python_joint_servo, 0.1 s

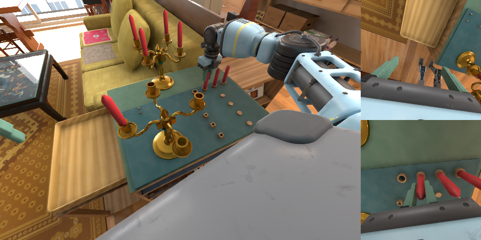R joints 116 46 -94 51 92 -82 3, 631 -477 94, 0 0 -100, 2 -100 0, 20. L joints 130 47 -75 108 -78 107 -116, 473 225 305, 0 0 -100, 0 -100 0, 110. Torso joints 341. Base. Head -32 54. Camera 198 -39 531, 50 -31 -81, -53 -85 0
right.servo_j([2.026, 0.807, -1.635, 0.885, 1.608, -1.425, 0.058])
right.gripper.move(0.020)
left.servo_j([2.265, 0.817, -1.315, 1.893, -1.354, 1.875, -2.020])
left.gripper.move(0.110)
torso.move(0.341)
base.move(0.000, 0.000, 0.000)
head.move(-0.560, 0.941)

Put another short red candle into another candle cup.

right.servo_j([2.042, 0.813, -1.631, 0.897, 1.605, -1.444, 0.064])
right.gripper.move(0.010)
left.servo_j([2.265, 0.817, -1.315, 1.894, -1.353, 1.875, -2.020])
